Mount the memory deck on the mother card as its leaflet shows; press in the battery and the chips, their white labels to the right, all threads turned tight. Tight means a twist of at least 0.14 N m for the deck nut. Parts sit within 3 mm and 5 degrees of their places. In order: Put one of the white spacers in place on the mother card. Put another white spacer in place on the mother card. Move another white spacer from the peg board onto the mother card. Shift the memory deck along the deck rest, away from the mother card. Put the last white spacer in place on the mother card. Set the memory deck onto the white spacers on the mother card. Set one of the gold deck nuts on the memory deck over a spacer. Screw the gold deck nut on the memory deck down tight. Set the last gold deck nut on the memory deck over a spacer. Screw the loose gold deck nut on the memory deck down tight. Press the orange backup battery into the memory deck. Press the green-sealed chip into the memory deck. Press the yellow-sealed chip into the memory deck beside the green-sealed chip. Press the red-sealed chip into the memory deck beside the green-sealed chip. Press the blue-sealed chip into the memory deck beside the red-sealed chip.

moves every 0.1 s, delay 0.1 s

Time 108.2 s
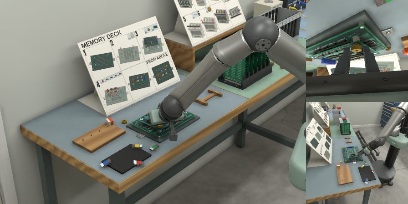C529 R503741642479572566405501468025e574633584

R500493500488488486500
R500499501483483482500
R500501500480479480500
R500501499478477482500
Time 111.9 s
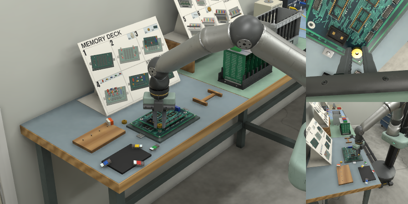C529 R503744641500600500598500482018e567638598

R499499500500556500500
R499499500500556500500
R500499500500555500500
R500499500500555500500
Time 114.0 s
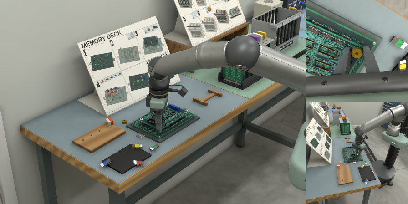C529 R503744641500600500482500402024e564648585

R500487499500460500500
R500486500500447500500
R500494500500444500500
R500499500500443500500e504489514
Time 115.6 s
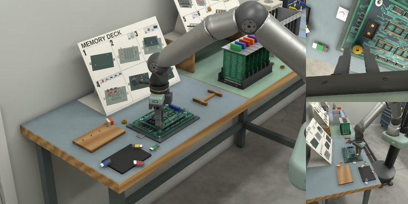C529 R503740641500600500514500599024e572631611

R500500500500444500500
R500500500500444500500e504498514
R500500500500444500500
R500500500500444500500
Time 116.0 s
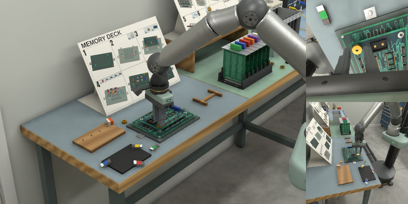C529 R503740641500600500434500575024e574630619

R500500500500444501500
R500500500500444501500
R500500500500444500500
R500500500500444500500
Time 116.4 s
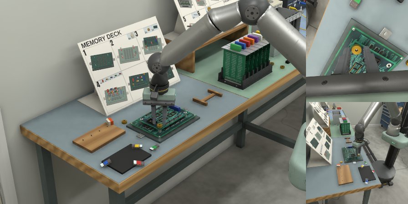C529 R503740641500600500400500499024e576630627

R500500500500444500500e503502515
R501505500500447500500
R500512499500451500500
R500512500500466500500
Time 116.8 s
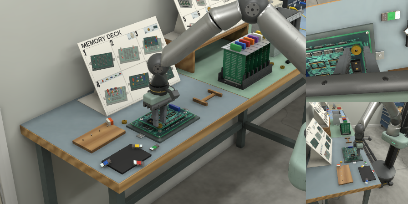C529 R503742641500600500433500426024e577631634

R500506500500485500500
hold
hold
hold
hold
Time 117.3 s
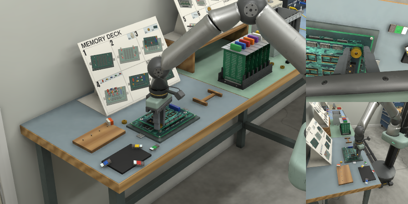C529 R503744641500600500451500413024e577633637

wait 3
R501500501500524500476
R501500501500547500500
R500499499500554500500
R500499499500555500500
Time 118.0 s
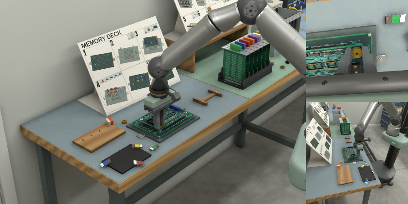C529 R503744641500600500424500435018e576632634

R500499500500556500500
R500499500500556500500e495498478
R500499500500555500500
R500499500500555500500
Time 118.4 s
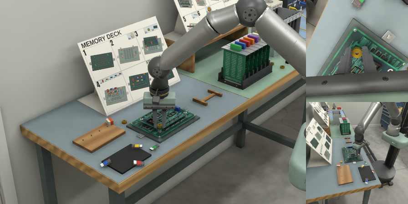C529 R503744641500600500401500514018e574631626

R500499500500556500500
R500499500500555500500
R500499500500555500500
R500499500500556500500
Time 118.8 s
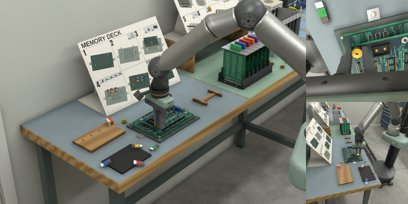C529 R503744641500600500445500584018e573632618

R500499500500556500500
R500499500500555500500e495505479
R500499500500555500500
R500499500500555500500
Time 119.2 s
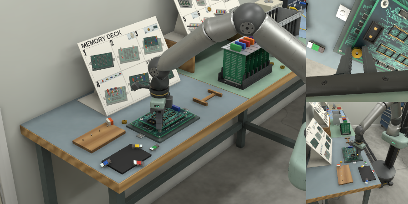C529 R503744641500600500527500596018e571633610

R500499500499555500500
R500499500499555500500
R500499500500556500500
R500499500500556500500e495510480
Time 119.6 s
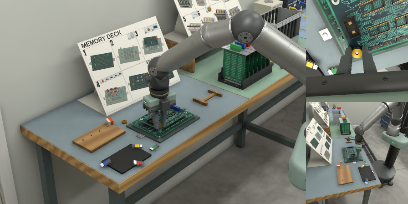C529 R503744641500600500590500544018e569636603

R500499500500555500500
R500499500500555500500
R500499500500555500500
R500499500500555500500
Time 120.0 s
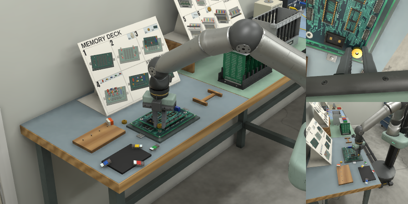C529 R503744641500600500592500462018e566640595

R500499500500556500500
R500499500500556500500e495514483
R500499500500555500500
R500499500500551500500
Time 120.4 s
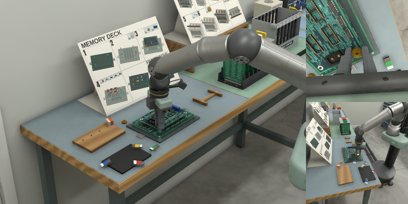C529 R503744641500600500532500405018e565645588

R500499500500532500500
R500499500500512500500
hold
hold
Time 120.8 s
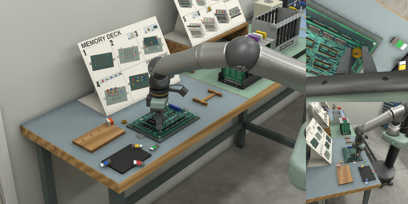C529 R503744641500600500483500401018e564648584

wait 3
R500498500
hold
hold
R499498500500500500510
R499498500500500500506
hold
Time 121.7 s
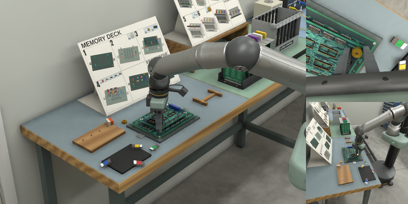C529 R503744641499600500483500401028e563648584

hold
R501497500500487500500
R501489500500464500500
R501487500500448500500e507484511
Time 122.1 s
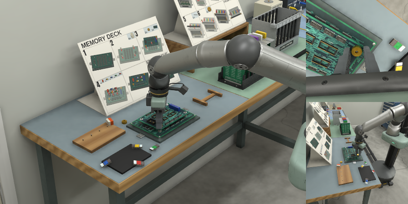C529 R503743641500600500499500400024e564647585

R500493500500444500500
R500499499500444499500
R500499500500443500500
R500500500500443500500
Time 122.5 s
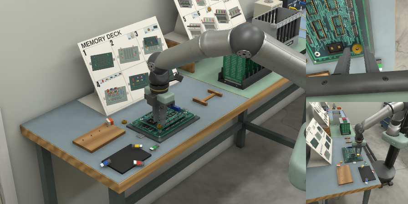C529 R503740641500600500574500433024e567641591

R500500500500444500500
R500500500500444500500e504492514
R500500500500444500500
R500500500500444500500
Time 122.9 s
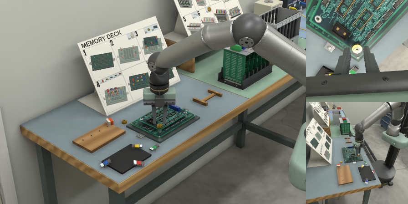C529 R503740641500600500599500513024e569636598

R500500500500444500500
R500500500500444500500
R500500500500444500500
R500500500500444500500
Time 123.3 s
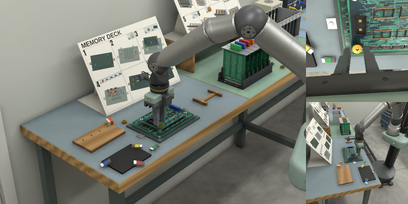C529 R503740641500600500555500583024e571633606

R500500500500444500500e503496515
R500500500500444500500
R500500500500444500500
R500500500500444500500
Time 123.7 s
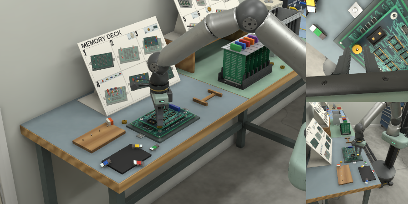C529 R503740641500600500473500596024e573631613

R500500500500444500500
R500500500500444500500
R500500500500444500500
R500500500500444501500e504499514
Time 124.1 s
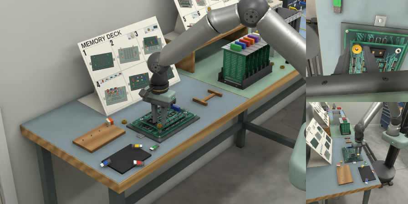C529 R503740641500600500410500543024e575630622

R500500500500444501500
R500500499500444500500
R500500500500444500500
R500504500500447500500
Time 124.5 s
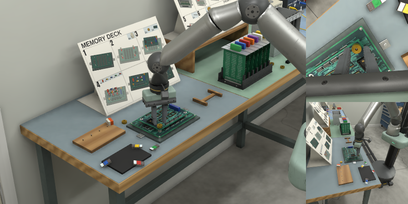C529 R503740641500600500409500459024e577630629

R501511500500451500500
R500513500500464500500
R500507500500483500500
hold
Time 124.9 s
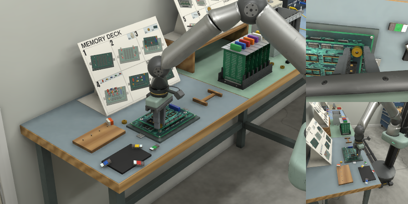C529 R503744641500600500450500413024e577633636

hold
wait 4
R500501500
hold
hold
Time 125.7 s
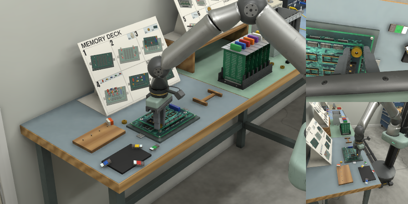C529 R503744641500600500451500413024e577633636

hold
R500500500500523500476
R500500500500547500500
R500499499500555500500e496496479
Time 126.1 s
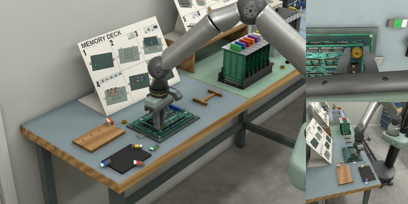C529 R503744641500600500431500428019e577633635

R500499499500555500500
R500499499500555500500
R500499499500555500500
R500499499500556500500
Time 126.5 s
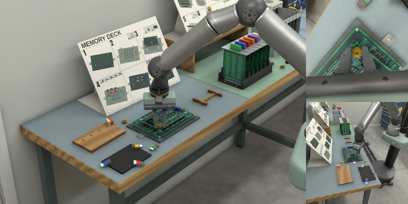C529 R503744641500600500400500504018e575631627

R500499499500556500500
R500499499500555500500
R500499499500555500500e495502479
R500499499500555500500
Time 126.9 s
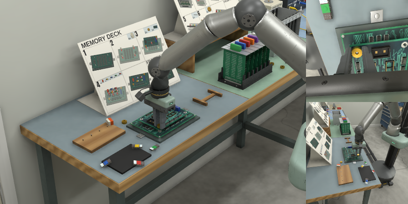C529 R503744641500600500437500577018e573632620

R500499499500555500500
R500499500500556500500
R500499500500556500500
R500499500499555500500
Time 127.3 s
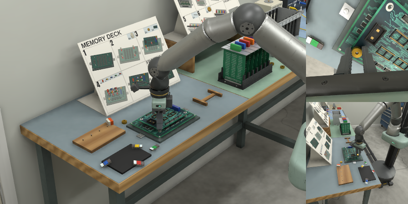C529 R503744641500600500516500599018e571633611

R500499500499555500500e495507480
R500499500500556500500
R500499500500556500500
R500499500500555500500
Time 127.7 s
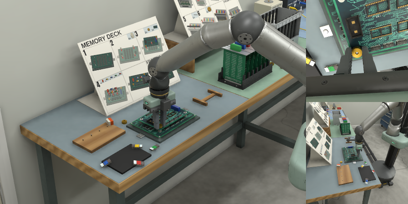C529 R503744641500600500585500553018e569636603

R500499500500555500500
R500499500500555500500
R500499500500556500500
R500499500500556500500e496512482
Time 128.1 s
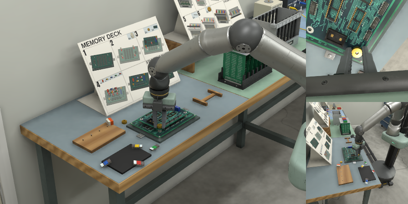C529 R503744641500600500596500472018e567639596

R500499500500555500500
R500499500500555500500
R500499500500556500500
R500499500500556500500e496514485
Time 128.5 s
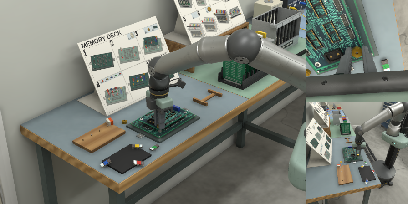C529 R503744641500600500542500409018e565645589

R500499500500551500500
R500499500500531500500
R500499500500511500500
hold
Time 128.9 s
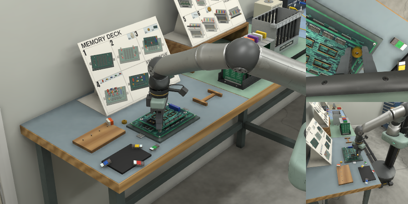C529 R503744641500600500484500401018e563649584

hold
hold
hold
hold
R500498500
hold
hold
R500498500500500500510
R500498500500500500506
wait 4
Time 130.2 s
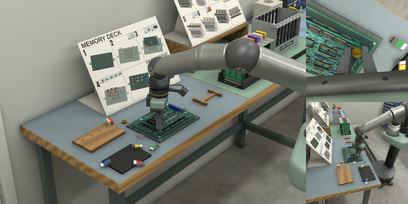C529 R503744641500600500484500401023e563649584

R500496499500487500500
R500489500500464500500
R501488500500450500500e506484511
R500494501500448500500e505487511
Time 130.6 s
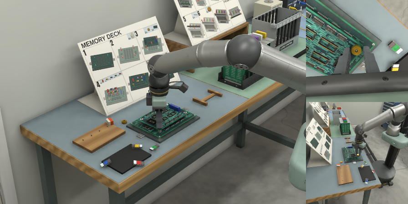C529 R503741641500600500509500400024e565646586

R500499500500449500500
R500500500500449500500
R500499500500449500500
R500500500500450500500
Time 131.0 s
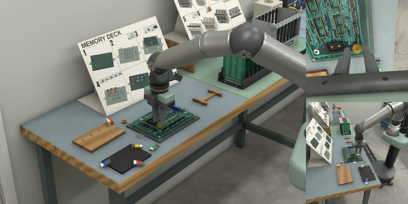C529 R503740641499600500577500436024e567640591

R500500500500450500500
R500500500501449500500e503493512
R500500500501449500500
R501500500500449500500
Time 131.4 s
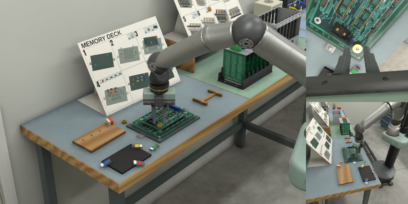C529 R503740641500600500600500508024e569636598

R501500501500450500500
R500500500500450500500
R499500499500450500500
R500500500500450500500e503496513
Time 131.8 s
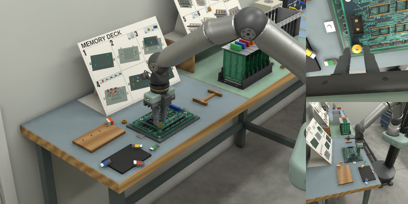C529 R503740641499600500565500576024e571633605

R500503500500461500500
R500511500500481500500
R500513500
hold
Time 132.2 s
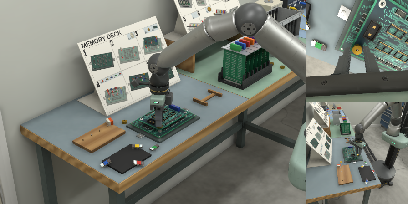C529 R503742641499600500516500599024e571633609

hold
hold
hold
hold
R500500500500500500476
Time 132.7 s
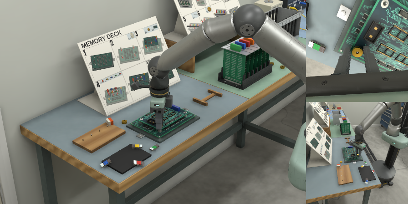C529 R503744641500600500516501599024e571633610

hold
hold
hold
R500500500500504500500
R500500500500522500500
